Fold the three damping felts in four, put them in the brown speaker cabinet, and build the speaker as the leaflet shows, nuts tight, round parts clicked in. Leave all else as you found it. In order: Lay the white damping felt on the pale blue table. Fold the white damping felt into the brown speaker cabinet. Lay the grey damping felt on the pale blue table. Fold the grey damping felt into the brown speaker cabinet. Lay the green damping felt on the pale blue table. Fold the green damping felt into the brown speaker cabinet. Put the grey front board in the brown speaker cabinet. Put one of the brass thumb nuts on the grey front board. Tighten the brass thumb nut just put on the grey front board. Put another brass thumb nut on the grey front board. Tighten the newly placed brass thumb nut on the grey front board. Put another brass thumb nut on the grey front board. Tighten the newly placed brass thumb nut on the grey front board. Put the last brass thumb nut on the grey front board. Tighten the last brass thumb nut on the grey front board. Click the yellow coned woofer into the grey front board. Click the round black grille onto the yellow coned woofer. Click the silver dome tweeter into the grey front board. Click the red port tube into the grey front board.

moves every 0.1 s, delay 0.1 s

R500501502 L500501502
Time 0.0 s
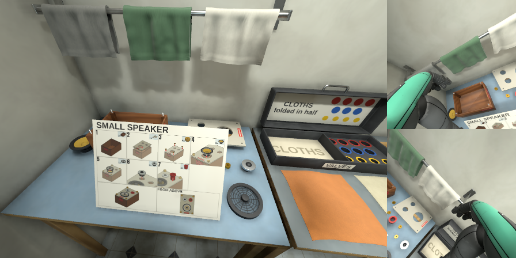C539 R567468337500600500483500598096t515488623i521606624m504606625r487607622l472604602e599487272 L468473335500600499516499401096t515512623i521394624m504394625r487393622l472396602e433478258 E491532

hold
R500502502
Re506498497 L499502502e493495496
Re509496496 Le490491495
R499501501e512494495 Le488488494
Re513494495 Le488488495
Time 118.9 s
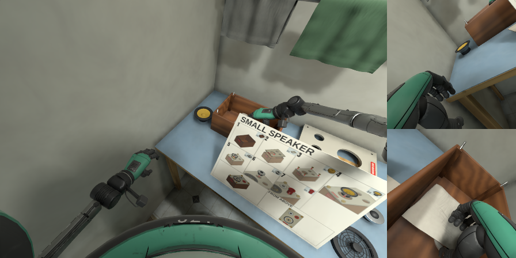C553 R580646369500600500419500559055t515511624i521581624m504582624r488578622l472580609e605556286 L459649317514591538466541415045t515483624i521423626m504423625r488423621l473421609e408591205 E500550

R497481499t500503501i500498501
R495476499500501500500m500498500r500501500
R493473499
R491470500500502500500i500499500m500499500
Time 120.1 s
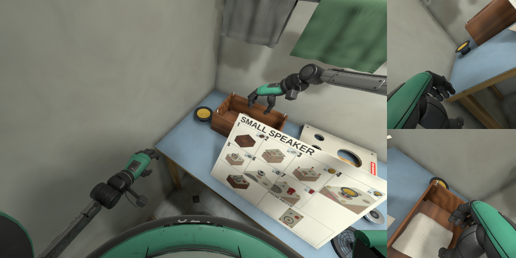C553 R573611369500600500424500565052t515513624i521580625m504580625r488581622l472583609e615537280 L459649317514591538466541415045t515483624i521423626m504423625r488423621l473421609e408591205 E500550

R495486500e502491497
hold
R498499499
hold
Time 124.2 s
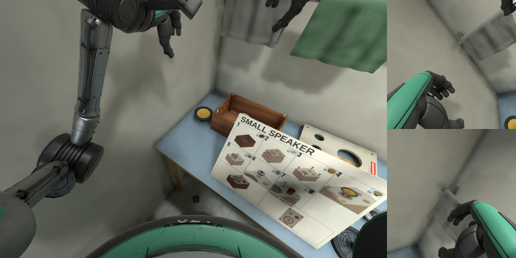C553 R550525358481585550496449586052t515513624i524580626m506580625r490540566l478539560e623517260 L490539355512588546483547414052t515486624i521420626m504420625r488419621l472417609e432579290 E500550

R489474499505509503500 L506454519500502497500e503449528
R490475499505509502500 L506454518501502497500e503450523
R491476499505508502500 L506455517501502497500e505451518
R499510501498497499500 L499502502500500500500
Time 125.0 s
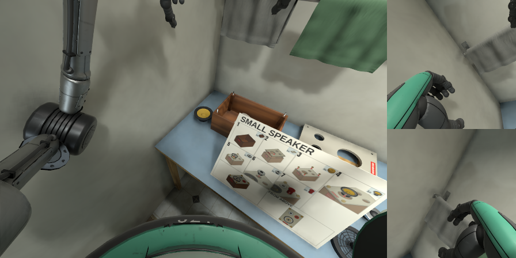C553 R548518357483582555505445583052t515513624i524580626m506580625r490540566l478539560e621513263 L493526361514588545482547414052t515486624i521420626m504420625r488419621l472417609e432564299 E500550

Le511500502
Le524507501
Le535512499
Le540513497
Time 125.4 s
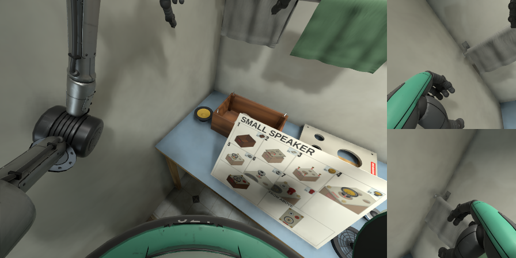C553 R548518357483582555505445583052t515513624i524580626m506580625r490540566l478539560e621513263 L493526361514588545482547414052t515486624i521420626m504420625r488419621l472417609e435566299 E500550

Le540510496
R499501500 Le539508495
hold
Le515499499
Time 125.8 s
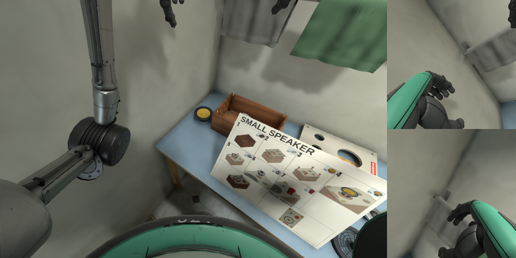C553 R548518357483582555505445583052t515513624i524580626m506580625r490540566l478539560e621513263 L493526361515588545482547414052t515486624i521420626m504420625r488419621l472417609e449572296 E500550

hold
hold
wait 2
B500500493
B501499480
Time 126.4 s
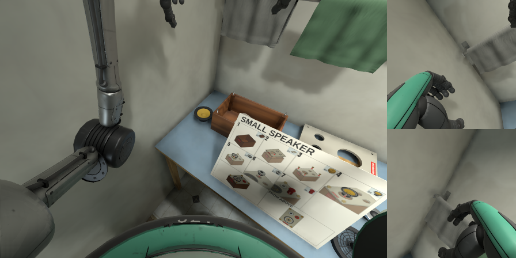C553 R548518358483582555505445583052t515513624i524580626m506580625r490540566l478539560e621513263 L493526361514588545482547414052t515486624i521420626m504420625r488419621l472417609e452573296 E500550

B502499463
B502498449
B503497438
B503497431
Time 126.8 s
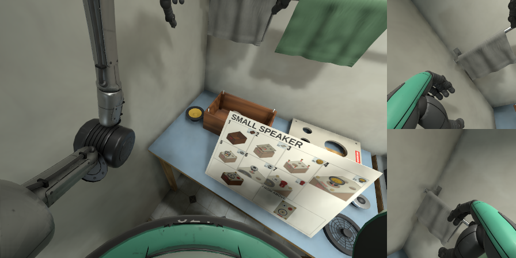C552 R548517358483582555505445583052t515513624i524580626m506580625r490540566l478539560e621513264 L493526361514588545482547414052t515486624i521420626m504420625r488419621l472417609e452573297 E500550

B504497427
B503497426
L502503506499500500500 B502498430
B501498437
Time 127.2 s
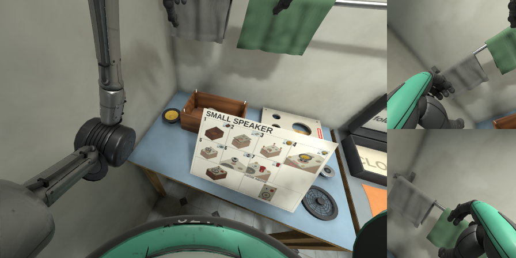C552 R550517359483582555505445583052t515513624i524580626m506580625r490540566l478539560e624513264 L495526362514588545482547414052t515486624i521420626m504420625r488419621l472417609e456572298 E500550

B501498448
B500499462
B500500477
hold
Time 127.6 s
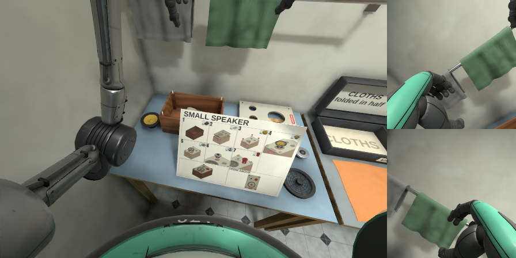C552 R550517359483581555505445583052t515513624i524580626m506580625r490540566l478539560e623514264 L495526362514588545482547414052t515486624i521420626m504420625r488419621l472417609e455571298 E500550

hold
hold
hold
hold
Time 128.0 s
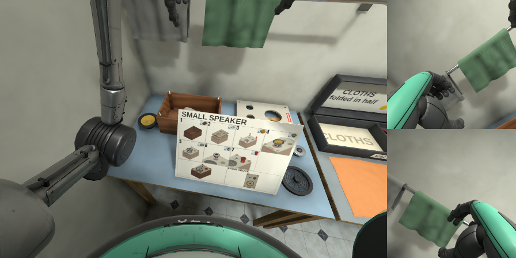C552 R550517358483582555505445583052t515513624i524580626m506580625r490540566l478539560e625513263 L495526362514588545482547413052t515486624i521420626m504420625r488419621l472417609e456571297 E500550

hold
hold
hold
hold
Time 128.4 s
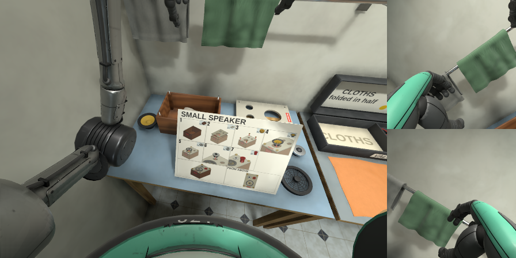C552 R550517358483582555505445583052t515513624i524580626m506580625r490540566l478539560e624513263 L495526362514588545482547414052t515486624i521420626m504420625r488419621l472417609e456571298 E500550

hold
R496500504 L497499505
R490499508 L492496509e488494505
R482497514501501501500 L484493516e476487508
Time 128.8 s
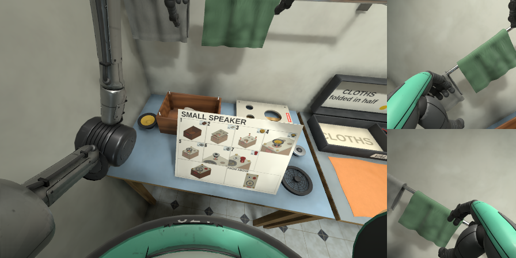C552 R550517359483582555505445583052t515513624i524580626m506580625r490540566l478539560e624513264 L495526362514588545482547414052t515486624i521420626m504420625r488419621l472417609e455571298 E500550

R475496519 L478490522500499500500e468482510
R470495522501501501500 L474488526e465479509
R469496522501500502500 L474488527501499500500e464478507
R470495522502500502500 L474487527501499500500e469478505
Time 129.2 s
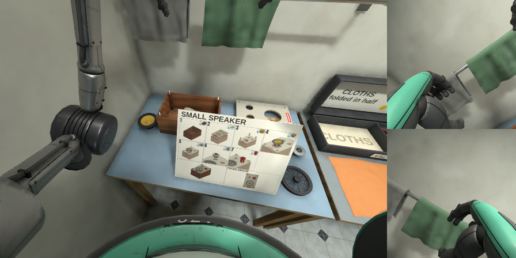C552 R541515365483581556507444583052t515513624i524580626m506580625r490540566l478539560e618507272 L487522370514588545483547413052t515486624i521420626m504420625r488419621l472417609e444564301 E500550

R471494522502501502500 L474487526e480481504
R470494522502501502500 L474487526501499500500
R470495522 L474487527501499500500
R470495523502501501500 L474487527
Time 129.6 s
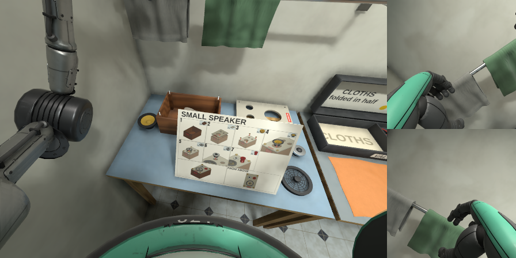C552 R528513374481579558509443582052t515513624i524580626m506580625r490540566l478539560e607502282 L476516380513588546483547413052t515486624i521420626m504420625r488419621l472417609e435556303 E500550

R470495523502501501500e471491518 L474487527501499500500
R469495522502501502500e470491516 L474487527
R470495522 L474487527501498500500
R470495522502501502500 L474488527
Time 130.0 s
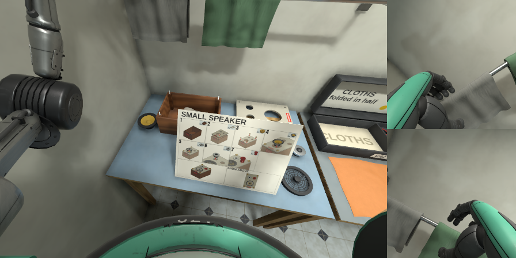C552 R515510382480578559511441580052t515513624i524580626m506580625r490540566l478539560e595499290 L466510391512588546484548414052t515486624i521420626m504420625r488419621l472417609e433548305 E500550

R471497523 L476490527
R473501525 L478496527
R475505528501500501500 L481502528
R478508529e470504511 L484509528
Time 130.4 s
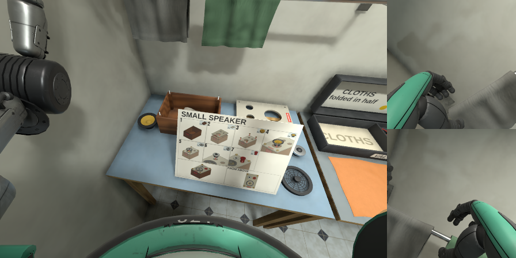C552 R504508390479577561513441579052t515513624i524580626m506580625r490540566l478539560e581499297 L456506400512588547485548414052t515486624i521420626m504420625r488419621l472417609e432539306 E500550

R481511528 L488512525
R486509522 L492512520
R491507515 L495508514
R496503507 L498504507
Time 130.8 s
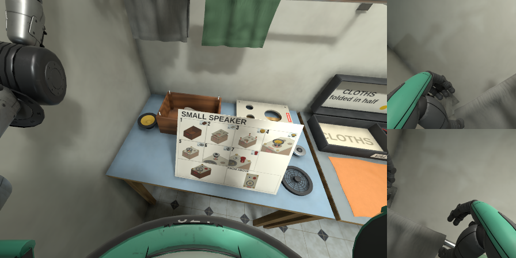C552 R495512402479576561513440579052t515513624i524580626m506580625r490540566l478539560e569502301 L450510410512588547485548414052t515486624i521420626m504420625r488419621l472417609e433535306 E500550

hold
L500501501
hold
hold
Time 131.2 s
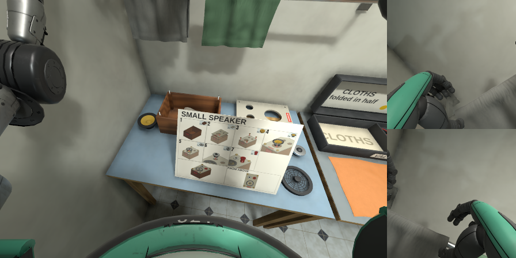C552 R494512403479576561513440579052t515513624i524580626m506580625r490540566l478539560e567503302 L449510412512587547485548414052t515486624i521420626m504420625r488419621l472417609e433535306 E500550

hold
R500501503 L500501503
R501501505 L501500504
hold
hold
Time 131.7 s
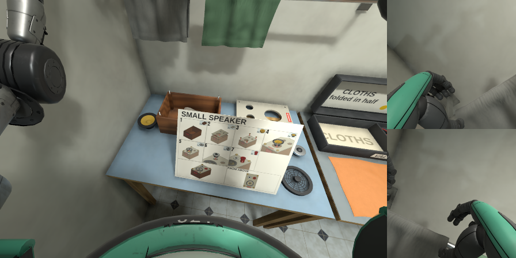C552 R494512404479576561513440579052t515513624i524580626m506580625r490540566l478539560e567503302 L449510412512587547485548414052t515486624i521420626m504420625r488419621l472417609e433534306 E500550

hold
R499503503 L501504503
R499506505 L501506504
R498509508 L501510507
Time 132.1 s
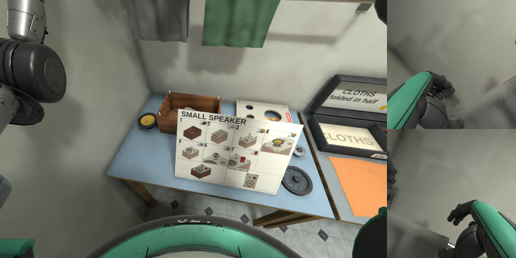C552 R494513404479576561513440579052t515513624i524580626m506580625r490540566l478539560e566503302 L449511413512587547485548414052t515486624i521420626m504420625r488419621l472417609e434534306 E500550

R497511510 L501513509
R496513511 L502515509500499500500
R496514511 L502516509
R496514511 L502516510
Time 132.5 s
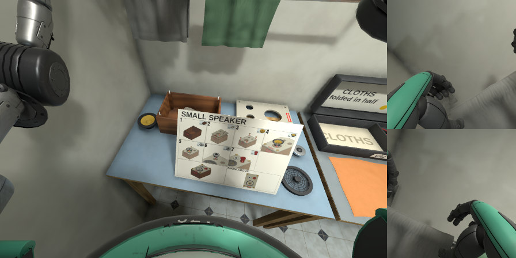C552 R493517408479576561513440579052t515513624i524580626m506580625r490540566l478539560e564506303 L450516415511587547486548414052t515486624i521420626m504420625r488419621l472417609e434536306 E500550

R496514511 L502516510
R496514511 L502516509
R497512511501500499500e493502501 L501515509
R497510509 L501512507
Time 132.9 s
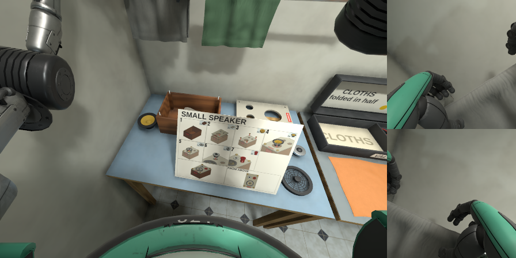C552 R491522411479576561513440579052t515513624i524580626m506580625r490540566l478539560e561509305 L451522418511587547486548414052t515486624i521420626m504420625r488419621l472417609e435538306 E500550

R498506506 L501508505
hold
R500502502
L500500502
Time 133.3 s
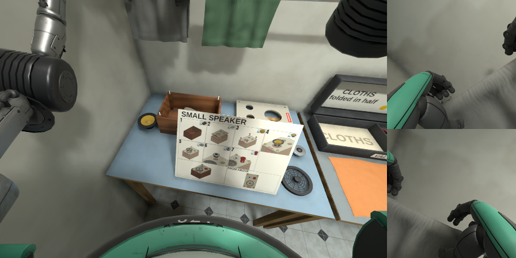C552 R490525413479576562513439578052t515513624i524580626m506580625r490540566l478539560e558510305 L451525420511587547486548414052t515486624i521420626m504420625r488419621l472417609e436539306 E500550

hold
Rt500503500i500497500m500497500 Lt500496500i500503500m500503500r500503500l500502500
Rt500505500i500495500m500495500 Lt500494500i500505500m500505500r500505500l500504500
Rt500505500i500495500 Li500505500l500504500
Rt500504500i500495500m500495500 L500501502t500496500i500505500m500505500r500505500l500504500
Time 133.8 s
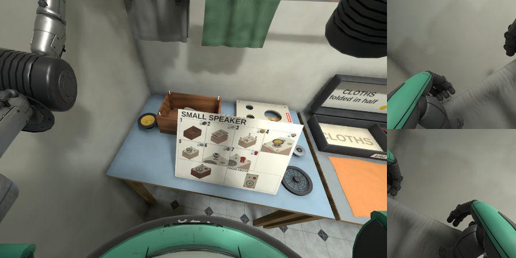C552 R490525413479576562513439578045t515517625i524577626m506577625r490540566l478539560e558510305 L451525420511587547486548414044t515482624i521423626m504423625r488423621l472420609e436539306 E500550

Rt500504500i500494500m500495500 Lt500496500i500506500m500505500r500505500l500504500
Rt500504500i500494500m500495500 Li500506500m500505500r500505500l500504500
Rt500504500i500494500m500495500 Lt500497500i500506500m500505500r500504500l500504500
Rt500504500i500494500m500495500 Lt500496500i500506500m500505500r500504500l500504500
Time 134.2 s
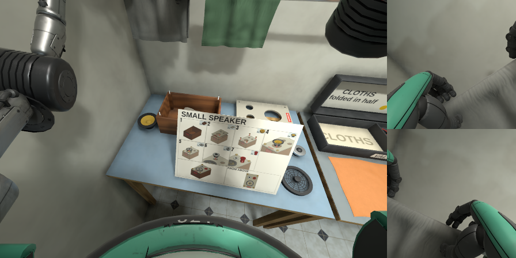C552 R490525413479576562513439578034t515521625i524570626m506571625r490540566l478539560e558510305 L451525420511587547486548414034t515478624i521430626m504429625r488429621l472425609e436539306 E500550

Rt500505500i500494500m500495500 Li500506500m500505500r500504500l500504500
Rt500505500i500494500m500495500 Lt500496500i500506500m500505500r500504500l500505500
Rt500505500i500493499m500495500 Lt500496500i500507499m500505500r500504500l500505500
Rt499505500i500492499m500495500 Lt500496500i500508499m500505500r500504500l500505500
